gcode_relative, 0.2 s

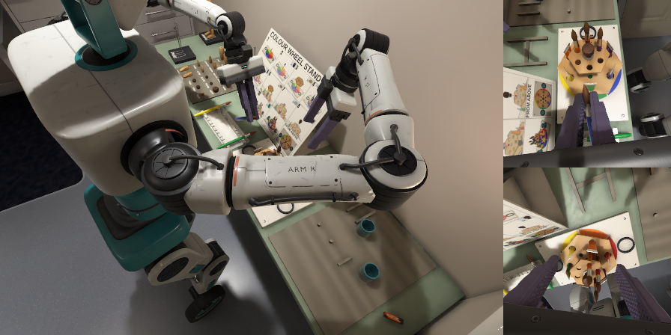R 453 -194 237, -20 17 -96, -64 -77 0, 90. L 388 -17 197, -8 -48 -87, -99 12 2, 10. Base. Camera -13 -482 787, 38 44 -82, 77 -63 2

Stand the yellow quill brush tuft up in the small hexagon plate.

T2 G91 G1 X-17.4 Y-29.9 Z27.7 A-15.0 B2.1 C-14.0 S0.3
